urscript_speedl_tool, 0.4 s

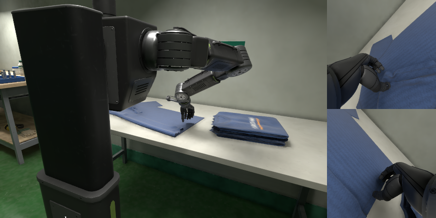R 127 356 966, 0 100 0, 45 0 89, 35, tips 13 16 105, 17 63 105, 3 63 105, -10 64 102, -24 65 92. L -225 350 1287, 0 100 0, -57 0 -82, 35, tips 12 -15 105, 18 -63 105, 3 -64 105, -10 -64 102, -23 -66 92. Base. Camera 408, 0 30 96, 100 -1 0

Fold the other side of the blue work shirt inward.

speedl(in_tool([-0.017, -0.046, 0.000, 0.00, 0.00, 0.00]), a=5) # right
rq_move(144) # right
set_thumb([0.000, 0.000, 0.000]) # right
set_index([0.000, 0.000, 0.000]) # right
set_middle([0.000, 0.000, 0.000]) # right
set_ring([0.000, 0.000, 0.000]) # right
set_little([0.000, 0.000, 0.000]) # right
speedl(in_tool([0.000, 0.000, 0.000, 0.00, 0.00, 0.00]), a=5) # left
rq_move(141) # left
set_thumb([0.000, 0.000, 0.000]) # left
set_index([0.000, 0.000, 0.000]) # left
set_middle([0.000, 0.000, 0.000]) # left
set_ring([0.000, 0.000, 0.000]) # left
set_little([0.000, 0.000, 0.000]) # left
set_base([0.052, 0.016, 0.000])
